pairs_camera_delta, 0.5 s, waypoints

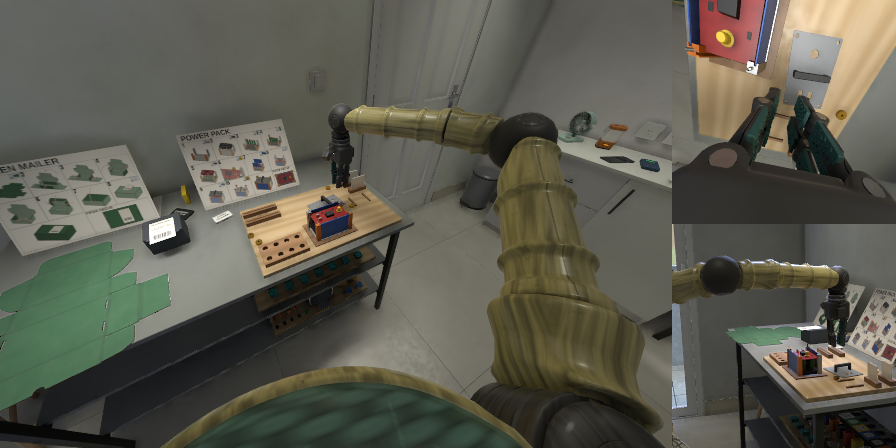R 16 -171 880, 0 74 67, -48 -59 65, 22. Camera 618, 0 -74 -67

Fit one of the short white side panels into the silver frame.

position x=+78 y=-68 z=+104 rotation rx=+0.4 ry=+0.0 rz=-0.1
